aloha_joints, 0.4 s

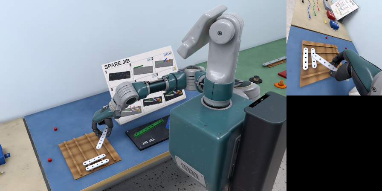R joints 73 25 -83 109 50 -67 45, 496 101 886, 1 0 -100, 74 67 1, 15, tips 15 32 125, 24 62 125, 6 61 125, -10 41 59, -22 41 54. Torso joints 645. Base. Camera -286 535 1615, 65 -54 -53, -65 -76 -2
[1.282, 0.442, -1.441, 1.911, 0.877, -1.177, 0.779, 0.15, 0.015, 0.032, 0.125, 0.024, 0.062, 0.125, 0.006, 0.061, 0.125, -0.010, 0.041, 0.059, -0.022, 0.041, 0.054, 0.645, 0.000, 0.000, 0.000]

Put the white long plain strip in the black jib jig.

[1.237, 0.576, -1.413, 2.095, 0.744, -1.372, 1.084, 0.00, 0.016, 0.038, 0.123, 0.023, 0.059, 0.124, 0.006, 0.059, 0.124, -0.010, 0.041, 0.059, -0.021, 0.040, 0.054, 0.645, 0.000, 0.000, 0.000]
